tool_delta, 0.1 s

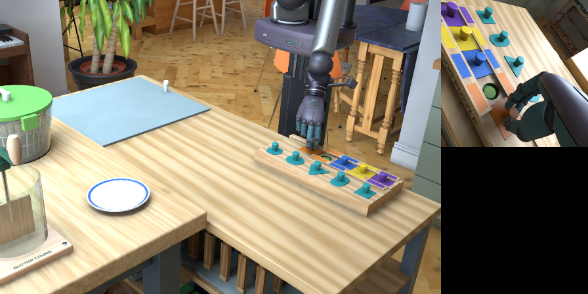R 302 692 1389, 0 100 0, -24 0 -97, 12, tips 15 33 124, 24 58 125, 5 61 125, -10 43 56, -22 42 51. Base. Camera 751, 2 46 89, 100 -4 0

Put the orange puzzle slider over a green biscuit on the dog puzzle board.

R504502500500500500488t502511497i499495498m500495498r500500500l501499500 B500500500
